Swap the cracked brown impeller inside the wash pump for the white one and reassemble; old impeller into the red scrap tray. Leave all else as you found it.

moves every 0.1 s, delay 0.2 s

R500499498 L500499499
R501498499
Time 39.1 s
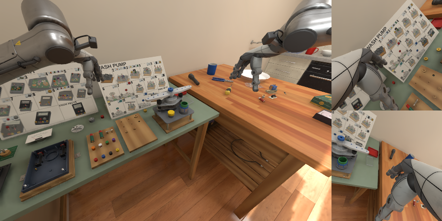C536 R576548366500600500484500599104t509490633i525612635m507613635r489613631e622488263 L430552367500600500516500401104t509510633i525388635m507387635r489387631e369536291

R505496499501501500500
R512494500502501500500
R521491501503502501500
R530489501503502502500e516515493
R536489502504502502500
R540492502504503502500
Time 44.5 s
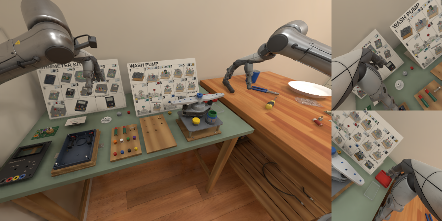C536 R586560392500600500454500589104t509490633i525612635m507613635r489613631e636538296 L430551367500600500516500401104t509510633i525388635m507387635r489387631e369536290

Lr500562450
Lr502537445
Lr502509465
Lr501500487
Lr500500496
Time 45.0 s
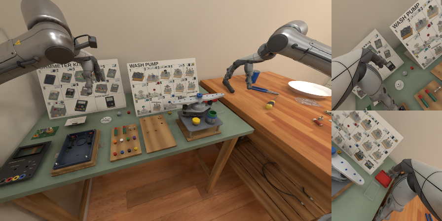C536 R586560392500600500454500589104t509490633i525612635m507613635r489613631e636538296 L430551367500600500516500401104t509510633i526388635m507387635r489457579e369536290

hold
Rr500496501
Rr499475498
Ri501500500r499439478
Rr500438450
Rr502464446
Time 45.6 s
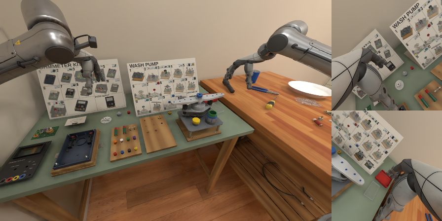C536 R586560392500600500454500589104t509490633i525612635m507613635r489610632e636538296 L430551367500600500516500401104t509510633i526388635m507387635r489457572e369536290

Rr502491465
hold
Rr500500496
R499501499t501504501i500497501m500498500 L503500499t501496501i500503501m500502500
R498507499t501508501i500494501m500494500 L514501500t501492501i500507501m500506500
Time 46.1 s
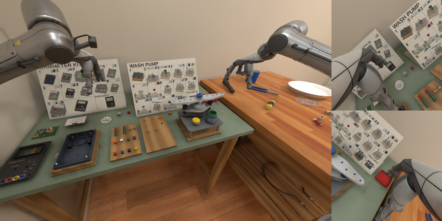C536 R586560392500600500454500589104t509490633i526612635m507613635r489543573e636538296 L430551367500600500516500401104t509510633i526388635m507387635r489457572e369536290

R497512499t502510500i500491500m500491500 L528501502t502490500i500509500m500509500
R498509499t502510500i500490500m500490500 L543502504500499500500t502490500i500510499m500510500
Rt502510500i500491499m500489500 L551503504500498500500t502490500i500509499m500511500
Rt502510500i500491500m500489500 L554503504t502490500i500510500m500511500
Rt502510500i500490500m500489500 L554503503501498500500t502490500i500510500m500511500e537487525
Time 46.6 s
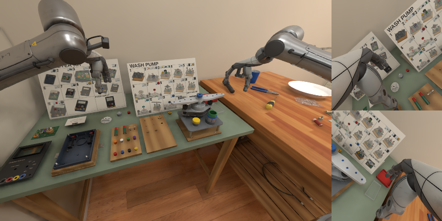C536 R585564393500600500454500589085t511501634i526602636m506603635r489544572e637539296 L440552368500600499517499401085t511499634i526398635m506397635r489457572e375536297

Rt502510500i500490500m500490500 L553503504t502490500i500510500m500511500e539481522
Rt502510500i500489500m500490500 L553503503501498500500t501496500i500505500m500506500e540486521
Rt502509500i500489500m500489500 L554503504500498499500t500497500i500505500m500505500e544494522
Rt501509500i500489500m500489500 L554503504500498499500t500497500i500504500m500504500e545487518
Rt501508500i500495500m500495500 L553503504501498500500t500499500i500501500m500501500e546483514
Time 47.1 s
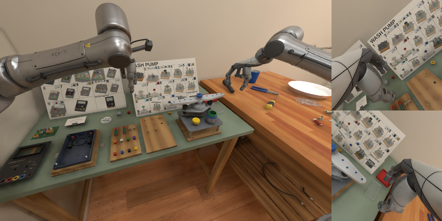C536 R585564393500600500454500589053t513517634i526586636m506586635r489544572e636539295 L468554371500600500520500402055t513484634i526413635m506413635r489457572e395530310

Rt500502500i500495500m500495500 L553503503501498500500t501485498i499507499m500507498r500500498e548488513
Rt500502500m500496500 L554503503501498499500t500499500i500501500m500501500r500499500e551496513
Rt500505499i500496499m500496499r500500499 L554502504501498499500
Rt500499500i500499500m500499500 L553503505501498500500t499506501r500500501
Rt500501500 L552503504501498500500
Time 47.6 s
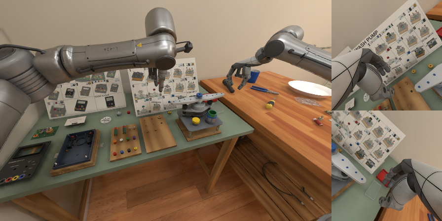C536 R585564392500600500454500589033t514525634i526574636m506575635r489544572e636539295 L496556373500600499524499403040t514476633i525420635m506420634r489457570e419524318

Rt501511498i499494499m500495499r500500499 L552503504501498499500
Rt500499500i499500500m501500500 L550503503e553497498
Rt500498501i500501500r500500501 L545503503501499499500e548488493
Rm500503501 L537502502e542489492
L528500502
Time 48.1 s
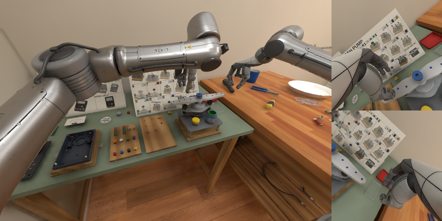C536 R585564392500600500454500589021t516533633i525570635m506571635r489544570e636539295 L521558376500600499527499404048t513481634i526417635m506417635r489457572e447523319

Ri500501500 L519500501
L509499501
hold
L499499499501500500500
hold
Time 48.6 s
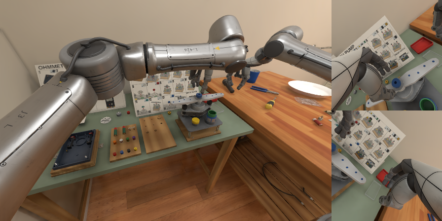C536 R585564392500600500454500589029t515528634i525573635m507574636r489544572e636539295 L537560377500600499528499404048t513482634i526417635m506417635r489457571e461521316

L500502498
L501512498
L502522499
L502526499
L501524499t501496500i500502500m500502500
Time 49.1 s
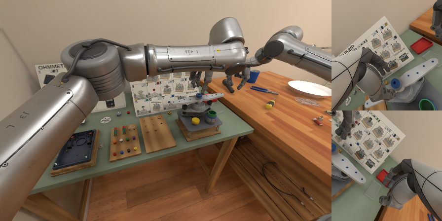C536 R585564392500600500454500589030t515528634i525574635m507574636r489544572e636539296 L537562377500600500528500404048t513482634i526417635m506417635r489457571e462522317

L500519498t501494500i500505500m500505500
L499511498t501494500
L499505498t501495500i500504500m500505500
Lt501496500i500504500m500505500
Lt501496500i500504500m500505500
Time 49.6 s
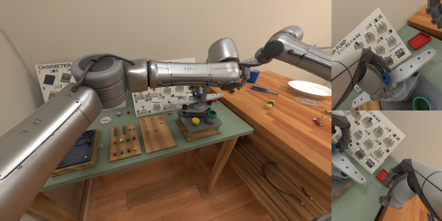C536 R585564392500600500454500589030t515528634i525574635m507574636r489544572e636539295 L538573377500600500528500404039t514476634i526422635m506422635r489457571e462528318

Lt500501500i500504500m500505500
Lt500501500i500504500m501500500
L499499499500506500500t500495499i500501500m500501499
L499499499500525500500t501489498i500501500m500503499r500500498e477502505
L498499498500544500500t501487497i499502499m500505498r500500497
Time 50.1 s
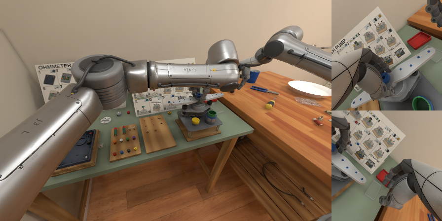C536 R585564392500600500454500589030t515528634i525574635m507574636r489544572e636539295 L538573377500600500528500404033t514475634i526427635m507426636r489457572e462529318

L497499498500554499500t501488498i499504499r500500497e454509508
L498499499499555499500t501489498m500506498r500500497
L499499499499555499500t501489498i500505499r500500497
L499499499499555499500t501489498r500500497
L498499500500555499500t501489498r500499497
